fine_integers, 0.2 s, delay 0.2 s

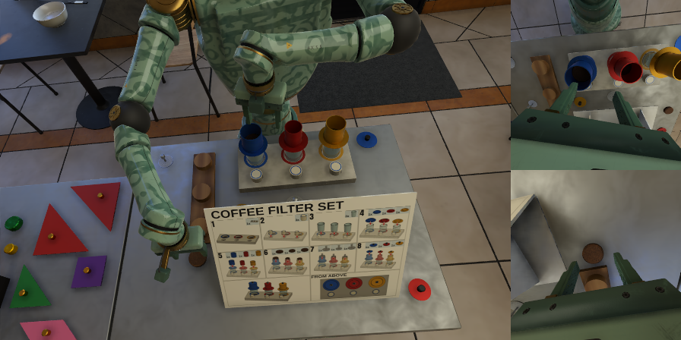R 584 -351 60, 0 0 -100, -16 -99 0, 64. L 352 -86 216, -1 0 -100, 49 87 0, 66. Base. Camera 867 -176 838, -52 5 -85, 24 97 -9
58390,-35096,5981,-31306,2566,31,6382,35152,-8637,21565,-7866,-30345,-32,6550,0,0,0

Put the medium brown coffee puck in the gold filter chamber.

58452,-34330,3058,-31309,2571,30,6382,35149,-8646,21569,-7871,-30351,-33,6550,0,1,1
